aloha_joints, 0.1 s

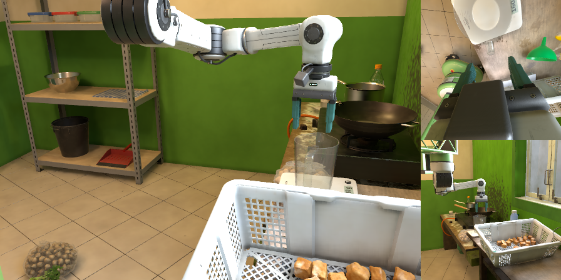R joints -45 75 86 110 -77 -98 -100, 734 -74 234, 0 0 -100, 60 -80 0, 70. Torso joints 386. Camera 100 -743 530, 43 83 -35, 88 -47 -2
[-0.794, 1.310, 1.506, 1.914, -1.345, -1.715, -1.740, 0.74, 0.386]

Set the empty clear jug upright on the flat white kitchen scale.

[-0.786, 1.343, 1.475, 1.920, -1.390, -1.736, -1.752, 0.74, 0.385]
